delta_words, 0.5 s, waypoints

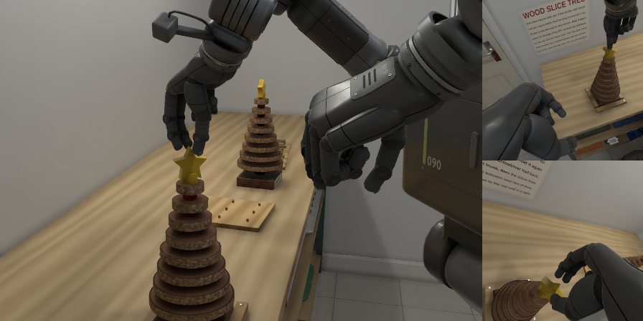R -72 192 763, 0 100 0, -61 0 79, 24, tips 15 27 124, 24 66 125, 6 66 125, -10 40 66, -21 39 59. L 104 160 501, 7 91 40, 99 0 -16, 20, tips 15 -22 124, 15 -71 126, 7 -43 74, -10 -40 66, -22 -39 60. Base. Camera 432, 0 27 96, 100 -1 0

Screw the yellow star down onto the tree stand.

R up 1 ccw 57t500500500i500500500m500499500r500500500l500500500 L away 1 tipaway 0 B500500500
